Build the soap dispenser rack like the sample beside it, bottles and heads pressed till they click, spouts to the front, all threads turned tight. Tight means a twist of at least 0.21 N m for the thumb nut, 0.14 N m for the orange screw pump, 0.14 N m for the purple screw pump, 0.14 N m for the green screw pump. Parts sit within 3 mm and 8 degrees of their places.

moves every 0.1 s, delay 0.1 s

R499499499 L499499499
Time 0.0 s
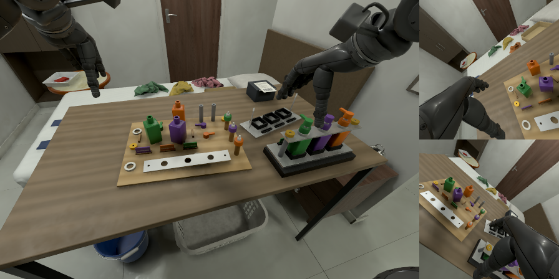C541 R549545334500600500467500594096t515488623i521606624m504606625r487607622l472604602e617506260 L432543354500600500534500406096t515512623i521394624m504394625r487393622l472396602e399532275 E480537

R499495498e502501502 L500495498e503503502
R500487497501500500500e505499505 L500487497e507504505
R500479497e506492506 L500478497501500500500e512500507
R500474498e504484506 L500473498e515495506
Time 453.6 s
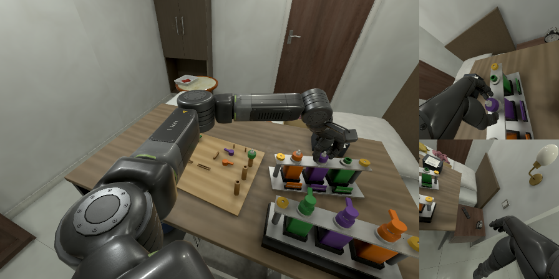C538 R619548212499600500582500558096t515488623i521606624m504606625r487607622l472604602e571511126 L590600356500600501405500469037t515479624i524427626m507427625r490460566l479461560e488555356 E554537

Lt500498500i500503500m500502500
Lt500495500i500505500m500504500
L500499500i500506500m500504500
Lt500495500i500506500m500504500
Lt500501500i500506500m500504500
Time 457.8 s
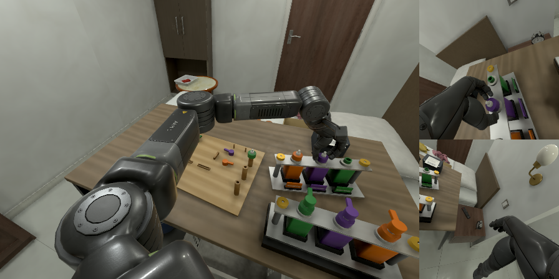C538 R619548212499600500582500558096t515488623i521606624m504606625r487607622l472604602e571511126 L590600356500600500401500485037t516479624i523427625m506428625r490460566l478461560e488555356 E554537

Lt500495500m500505500
Lt500501500i500504500m500505500
Lt500501500i500504500m500505500
Lm500501500
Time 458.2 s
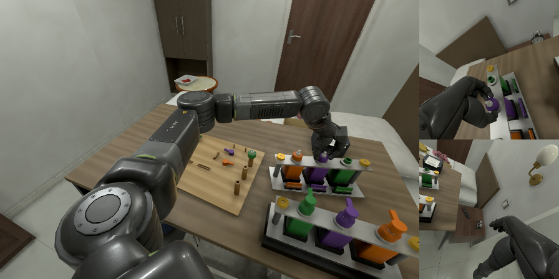C538 R619548212500600500582500558096t515488623i521606624m504606625r487607622l472604602e571511125 L590600356500600500401500485029t515476625i523431625m506433625r490460566l478461560e488555355 E554537

Lt500496499i500499500m500501499
Lt501489498i500502499m500504498r500499498l501500498
Lt501483496i499506498m500508497r500500497
Lt502483496i499507499m499509497r500500497l501500497
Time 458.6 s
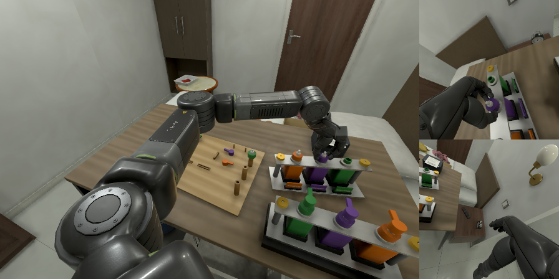C538 R619548212500600500582500558096t515488623i521606624m504606625r487607622l472604602e571511125 L590600356499600500401500485026t515475624i524433625m507434625r490460565l479461559e488555355 E554537

L499499500500505500500i499507499r500500497
L499499499500519500500t502484496m499509497r500500497l501500497
L499500500500532500500t501486496m500508497r500500497
L500500499499538500500t499490497i500505498m500506498r500500497l500500498
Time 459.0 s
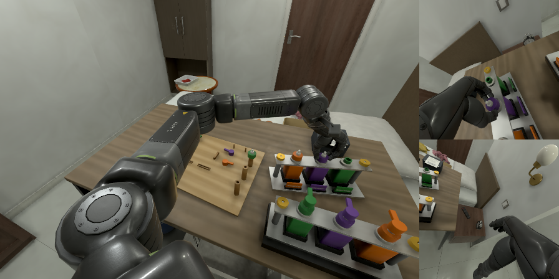C538 R619548212500600500582500558096t515488623i521606624m504606625r487607622l472604602e571511125 L590600356499600500400499502024t517473624i523433625m505435625r490460561l479461555e488556355 E554537

L499499499499540500500t496488497i500507498m501506498r500499497l500500498
L499499498500540500500t493486497i499509498m501506498l500499498e528502491
L499500499500534499500t496492498i499504499m501504499r500500499l500500499
L499500497500520499500t500499500i500501500m500501500r500501501l500500501
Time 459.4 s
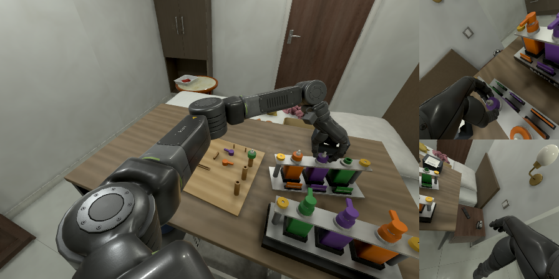C538 R619548212500600500582500558096t515488623i521606624m504606625r487607622l472604602e571511125 L590600356500600500415500553024t519473624i524432625m505437625r490459558l479460553e496559352 E554537

L498500497500508500500t501501500i500499500m500498500
Lt502501500i500498500m500498500
Li500497500m500498500
Lt501502500i500497500m500498500
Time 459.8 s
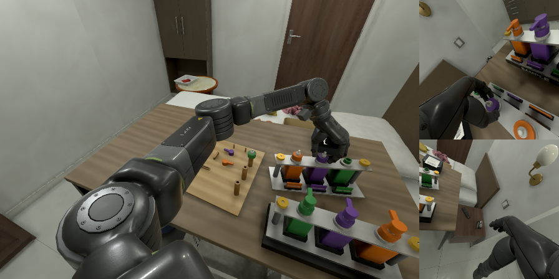C538 R619548212500600500582500558096t515488623i521606624m504606625r487607622l472604602e571511125 L590600355500600500422500562029t520476625i523431625m505434625r491460559l479461554e500559351 E554537

Lt500503500m500496500
hold
Lt499501500i500499500m500496500r500500502l500500502
Lt497501500m500497500
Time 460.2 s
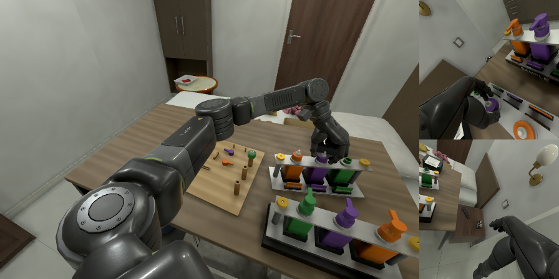C538 R619548212499600500582500558096t515488623i521606624m504606625r487607622l472604602e571511125 L590601355500600500422500562034t520479625i523428625m505430625r491460559l479461554e500559351 E554537

Lt496500500i500499500m501498500r499499504
Lm501499500r499499504l500500502
Lt498500500
Lr500500502
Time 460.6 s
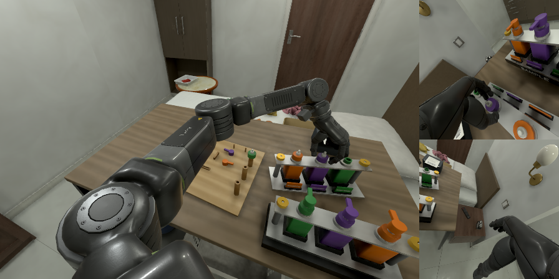C538 R619548212499600500582500558096t515488623i521606624m504606625r487607622l472604602e571511125 L590601355500600500422500562036t516479625i524427625m506428625r490460564l478461557e500559351 E554537

Lr500500502l501500502
L499498500
L499494500t499500500
L499489500l500500501
L499480500
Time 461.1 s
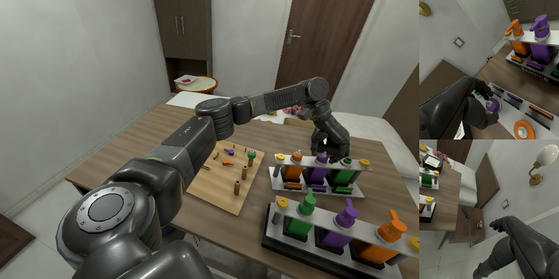C538 R619548212499600500582500558096t515488623i521606624m504606625r487607622l472604602e571511125 L590599355500600500422500562037t515479625i524427625m506428625r490460566l479461559e500558351 E554537

L498472500500499500500t500501500i500499500m500498500
L491466503500494500500t500502500i500498500
L479464507500487500500m500498500
L466474512500482500500
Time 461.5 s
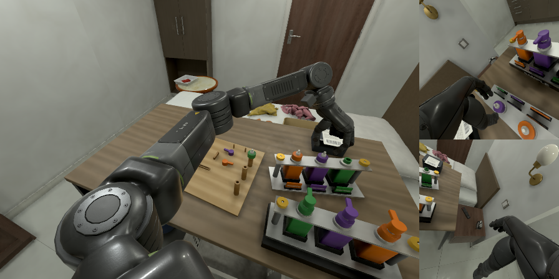C538 R619548212499600500582500558096t515488623i521606624m504606625r487607622l472604602e570511126 L588588356500600500418500558039t515480625i524426625m506426625r490460566l478461560e499554352 E554537

L456488515500481500500e445495514
L452501517500481500500e441498511
L452508517500481500500
L453513516500481500500
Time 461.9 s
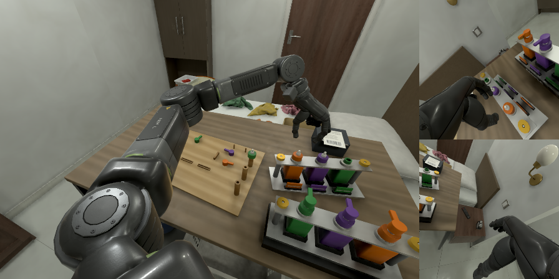C538 R619548212500600500582500558096t515488623i521606624m504606625r487607622l472604602e571511125 L571584362500600500406500534041t515481625i524425625m506425625r490460566l478461560e479552357 E554537

L454516515500481500500
L455518515499481500500
L456520515499482500500
L458521515500482501500
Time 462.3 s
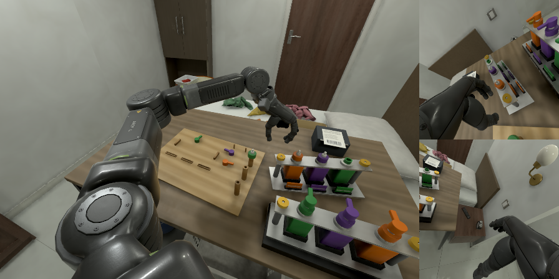C538 R619548212500600500582500558096t515488623i521606624m504606625r487607622l472604602e571511125 L553591369500600500400500507041t515481625i524425625m506425625r490460566l478461560e457554357 E554537

L462521513500483501500
L471518510500487500500
L481514507500491500500
L491508504500495500500
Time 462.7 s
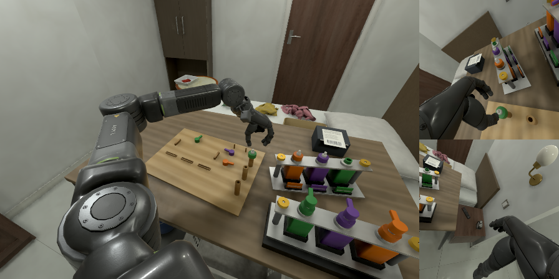C538 R619548212500600500582500558096t515488623i521606624m504606625r487607622l472604602e571511125 L539599374500600500401500485041t515481625i524425625m506425625r490460566l478461560e441555353 E554537

L497503501
hold
hold
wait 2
L501499500
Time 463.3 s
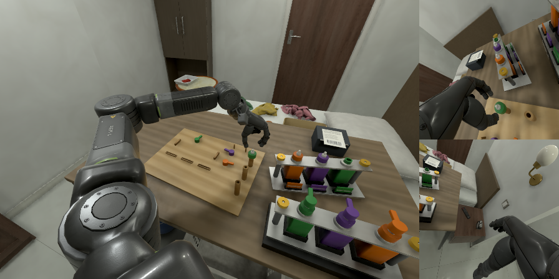C538 R619548212500600500582500558096t515488623i521606624m504606625r487607622l472604602e571511125 L537601375500600500402500483041t515481625i524425625m506425625r490460566l478461560e438555352 E554537

L502499500
hold
L502500500
hold
hold
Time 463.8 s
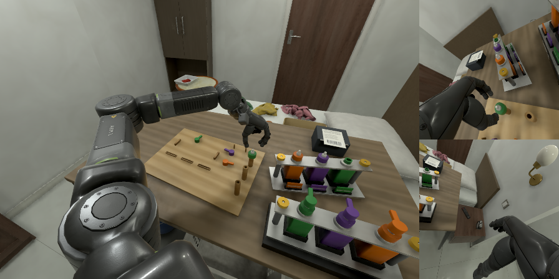C538 R619548212500600500582500558096t515488623i521606624m504606625r487607622l472604602e571511125 L537601375500600500402500483041t515481625i524425625m506425625r490460566l478461560e438555352 E554537

L500504500500499501500
L499509500
L499517500
L500521500
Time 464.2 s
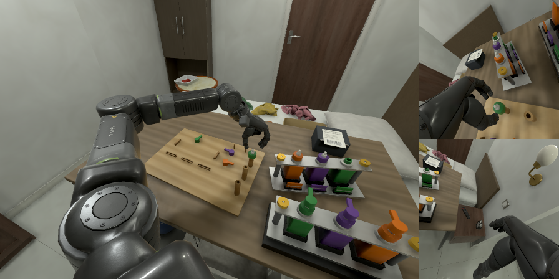C538 R619548212500600500582500558096t515488623i521606624m504606625r487607622l472604602e571511125 L537603375499600500402499482041t515481625i524425625m506425625r490460566l478461560e439555352 E554537

L500521500
L501517500t500497500i500503500m500503500
L500511500t500496500i500501500m500501500
L500506500t501491498i500503499m500503499r500500498l501500498
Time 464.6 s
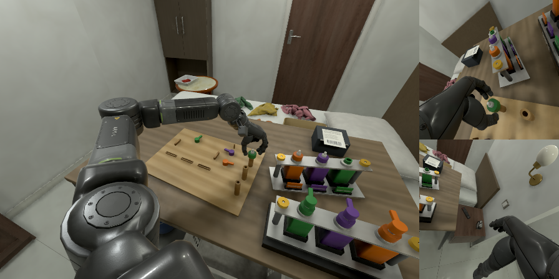C538 R619548212500600500582500558096t515488623i521606624m504606625r487607622l472604602e571511125 L537611375499600500402499482039t515480625i524426625m506426625r490460566l478461560e439557352 E554537

L500502500t500498500i500501500m500501500r501500500l501500500
Lt500496499i500502500m500503500r500500499l500500499
Lt499503501i500500501m500501501r500500501l500500501
Lt500497500i500504500m500504500
Li500505500m500505500
Lt500496500i500505500m500505500
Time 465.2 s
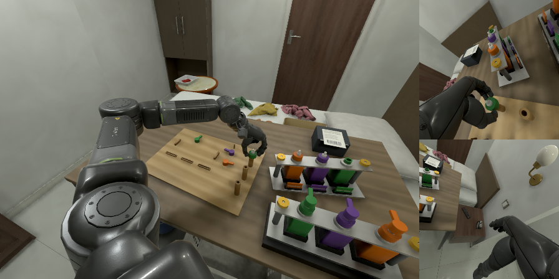C538 R619548212500600500582500558096t515488623i521606624m504606625r487607622l472604602e571511125 L537613375499600500402499482031t515475624i524429626m506430625r490460566l479461559e439557352 E554537

Lt499500500i500501500m500501500
Lt500495499i500501499m500501499r500500499
Lt501490498i499503499m500503499r500500497l500500497
Lt502488497i499505499m500505498l501500497
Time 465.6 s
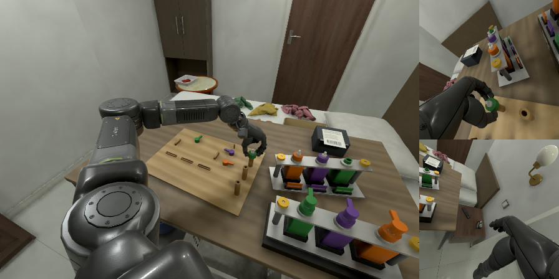C538 R619548212500600500582500558096t515488623i521606624m504606625r487607622l472604602e571511125 L537613375499600500402499482028t515475624i524432625m506432625r490460566l479461559e439557352 E554537

Lr500500497
Li500507499m500506498r500500497l501499498
Ll501500498
Lr500500497l500500498
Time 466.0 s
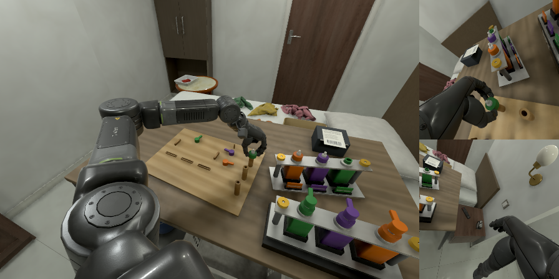C538 R619548212500600500582500558096t515488623i521606624m504606625r487607622l472604602e571511125 L537613375499600500402499482026t516473624i524432626m506432625r490460562l479461556e439557352 E554537

Lt500489497r500500497l500500498
hold
L500498500r500499497l500499498
L500491500
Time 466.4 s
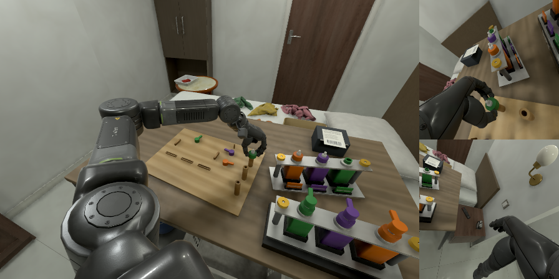C538 R619548212500600500582500558096t515488623i521606624m504606625r487607622l472604602e571511125 L537613375499600500402499482025t515473624i524432626m507433625r490460559l479460553e439557352 E554537

L501480500
L501465500t502489497r499499499l500499499
L503453499500499500500e501489501
L510449497500492500500
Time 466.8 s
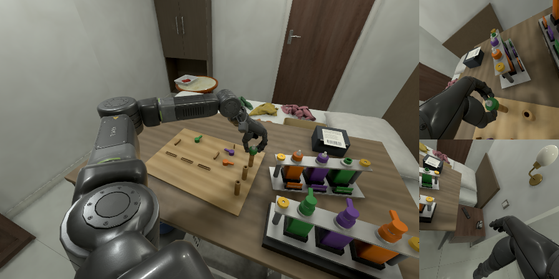C538 R619548212500600500582500558096t515488623i521606624m504606625r487607622l472604602e571511125 L537605375499600500402499482025t515473624i524432626m507433625r490459557l478459552e438556352 E554537

L520452494500485500500r500498499
L531461491500481500500
L540466488500480500500
L545472487500480501500
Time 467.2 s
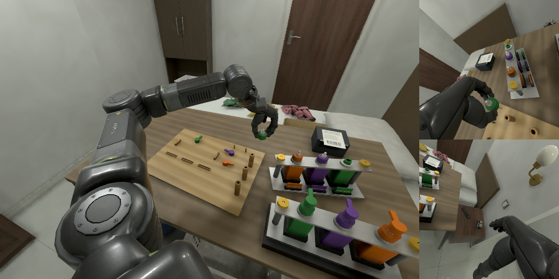C538 R619548213500600500582500558096t515488623i521606624m504606625r487607622l472604602e572511126 L544587373500600500406500465025t516473624i524432626m507433625r490457556l478459551e446552355 E554537

L548476486500479501500e555487508
L549482485500480500500e556486504
L550484485501480500500
L550487485501480500500
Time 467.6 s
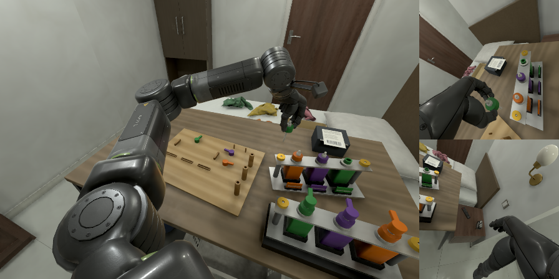C538 R619548212500600500582500558096t515488623i521606624m504606625r487607622l472604602e571511125 L563576367499600499420499440025t516473624i524432626m507433625r490457556l478459551e467547358 E554537

L550489484500480500500
L550494484500480500500
L551497484500480500500
L550502485501480499500
